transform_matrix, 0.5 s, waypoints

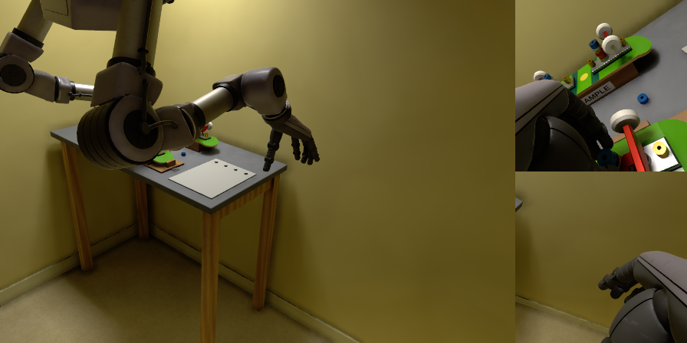R 307 -330 1006, 0 0 -100, 100 0 0, 96, tips 15 -12 123, 26 105 124, 5 106 125, -16 106 122, -40 102 103. L 243 306 878, 0 0 -100, -92 -39 0, 15, tips 15 -31 124, 22 -61 125, 5 -59 125, -11 -40 66, -27 -38 59. Base. Camera -280 -875 1348, 61 67 -43, 76 -64 8
right matrix: 0.000 1.000 0.000 0.307 1.000 0.000 0.000 -0.330 0.000 0.000 -1.000 1.006; gripper: 0.096; thumb: 0.015 -0.012 0.123; index: 0.026 0.105 0.124; middle: 0.005 0.106 0.125; ring: -0.016 0.106 0.122; little: -0.040 0.102 0.103
left matrix: 0.388 -0.922 -0.001 0.243 -0.922 -0.388 -0.002 0.306 0.002 0.002 -1.000 0.878; gripper: 0.015; thumb: 0.015 -0.031 0.124; index: 0.022 -0.061 0.125; middle: 0.005 -0.059 0.125; ring: -0.011 -0.040 0.066; little: -0.027 -0.038 0.059
base: 0.000 0.000 0.000

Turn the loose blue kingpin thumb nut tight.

right matrix: 0.000 1.000 0.000 0.306 1.000 0.000 0.000 -0.329 0.000 0.000 -1.000 1.006
left matrix: -0.670 -0.742 0.000 0.241 -0.742 0.670 0.004 0.308 -0.003 0.003 -1.000 0.877; gripper: 0.000; thumb: 0.016 -0.044 0.121; index: 0.021 -0.054 0.124; middle: 0.005 -0.054 0.123; ring: -0.011 -0.040 0.063; little: -0.027 -0.038 0.056
